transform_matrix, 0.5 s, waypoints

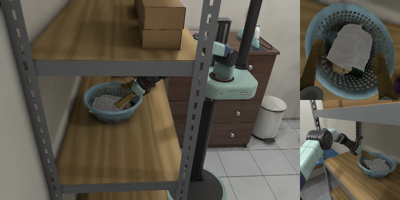R 227 -472 115, -30 -70 -65, -96 23 19, 100. Camera 1145 -446 673, -84 8 -53, 7 100 4
matrix: -0.020 -0.955 -0.296 0.227 -0.680 0.230 -0.696 -0.472 0.733 0.187 -0.654 0.115; gripper: 0.100

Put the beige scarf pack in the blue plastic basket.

matrix: 0.006 -0.959 -0.282 0.259 -0.697 0.199 -0.689 -0.384 0.717 0.201 -0.667 0.156
